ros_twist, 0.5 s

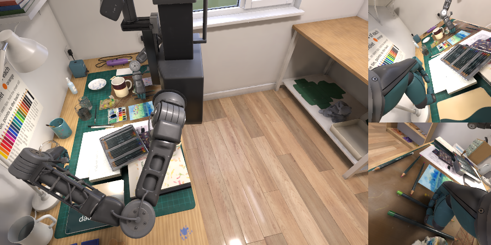R 285 -338 751, 2 -9 -100, -21 97 -9, 0, tips 17 36 107, 19 55 108, 6 43 74, -10 40 66. L 451 331 986, -2 0 -100, -34 94 1, 5, tips 18 -32 106, 18 -62 108, 6 -43 74, -10 -40 66. Base. Camera -42 733 1678, 4 -67 -75, -100 -1 -5

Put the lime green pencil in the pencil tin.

right_twist: {linear: {x: 0.000, y: 0.001, z: 0.027}, angular: {x: 0.00, y: 0.00, z: 0.00}}
right_gripper: {position: 0.000}
right_thumb: {thumb_x: 0.001, thumb_y: 0.015, thumb_z: -0.004}
right_index: {index_x: 0.001, index_y: -0.011, index_z: -0.005}
right_middle: {middle_x: 0.000, middle_y: -0.002, middle_z: -0.012}
right_ring: {ring_x: 0.000, ring_y: 0.000, ring_z: -0.013}
left_twist: {linear: {x: 0.000, y: 0.000, z: 0.000}, angular: {x: 0.00, y: 0.00, z: 0.00}}
left_gripper: {position: 0.005}
left_thumb: {thumb_x: 0.000, thumb_y: 0.000, thumb_z: 0.000}
left_index: {index_x: 0.000, index_y: 0.000, index_z: 0.000}
left_middle: {middle_x: 0.000, middle_y: 0.000, middle_z: 0.000}
left_ring: {ring_x: 0.000, ring_y: 0.000, ring_z: 0.000}
cmd_vel: {linear: {x: 0.000, y: 0.000}, angular: {z: 0.000}}
